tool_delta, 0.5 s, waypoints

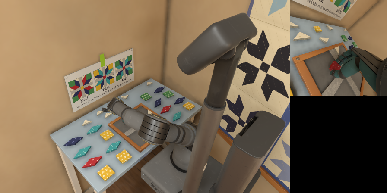R -88 818 817, -1 100 0, 45 0 89, 25, tips 13 20 105, 17 57 105, 3 57 105. Base. Camera 1691, 1 63 78, 100 -1 0

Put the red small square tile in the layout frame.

R441537504499499537485t501510498i501493498m500497499 B500500500
